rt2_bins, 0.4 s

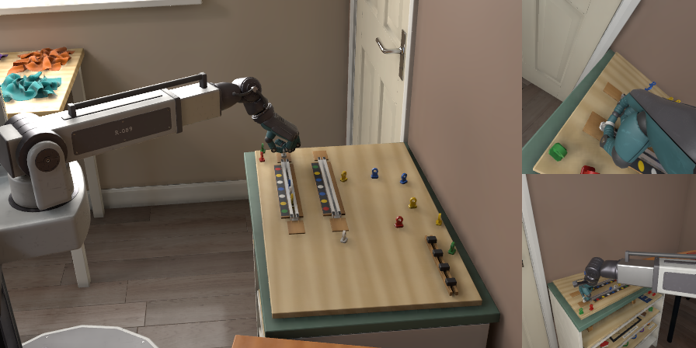R 699 164 813, -6 3 -100, 95 -31 -7, 0, tips 18 41 104, 20 54 103, 7 33 70, -8 28 64, -17 31 56. Base. Camera 150 -1560 1793, 23 84 -50, 96 -29 -3

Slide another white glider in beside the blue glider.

0 127 123 124 132 133 130 254 128 128 128 128 128 128 128 128 128 128 128 128 128 128 128 128 128 128
